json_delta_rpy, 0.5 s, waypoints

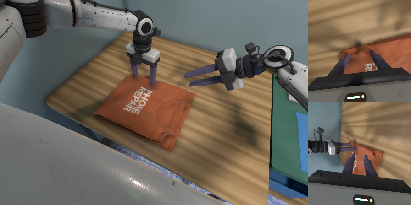R 560 63 911, 2 79 -61, -1 -61 -79, 34. L 562 272 824, 1 3 -100, -13 -99 -3, 85. Base. Head 24 54. Camera 136 29 1314, 53 24 -81, 41 -91 0

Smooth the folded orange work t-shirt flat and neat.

{"right": {"position": {"x": 0.4, "y": 0.2, "z": -0.4}, "rotation": {"roll": 0.0, "pitch": 0.1, "yaw": 0.0}}, "left": {"position": {"x": 0.9, "y": 12.4, "z": -4.1}, "rotation": {"roll": 0.5, "pitch": 0.2, "yaw": 0.1}, "grip": 0.82}}
